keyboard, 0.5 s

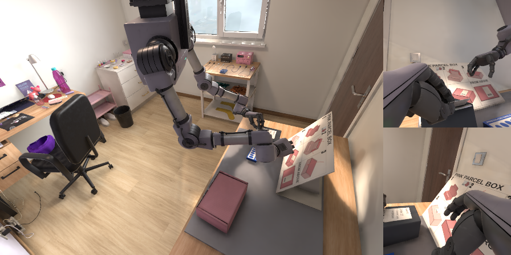R 377 700 648, 18 84 51, 91 -34 25, 66, tips 15 6 125, 24 87 125, 5 88 125, -14 88 122, -37 88 109. L 361 763 888, 15 50 -85, -58 74 33, 0, tips 15 -38 123, 21 -50 125, 5 -54 125, -11 -40 64, -27 -38 57. Base. Camera 865, -5 63 77, 100 8 0

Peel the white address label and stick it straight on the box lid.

R> a26 r5 w15 k3 q16 l6 z30 thumb -1 -14 -2 index 1 14 -1 middle 0 14 0 ring -1 14 0 little -2 12 -5 L> d12 r74 s6 thumb -2 3 1 middle 0 -2 2 ring 0 -1 -5 little 0 -1 -3
